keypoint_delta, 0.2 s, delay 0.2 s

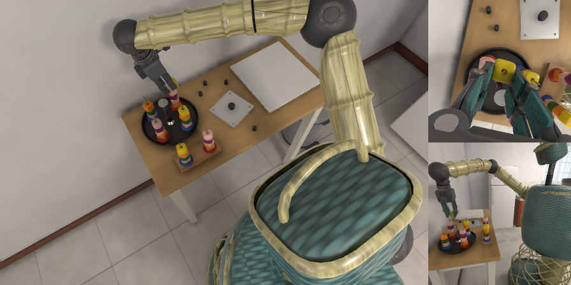R -204 709 577, 19 98 10, 50 -1 -87, 30. Base. Camera 905, -5 90 44, 100 6 0

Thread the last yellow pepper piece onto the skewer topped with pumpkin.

R416495481500501497496501504 B500500500
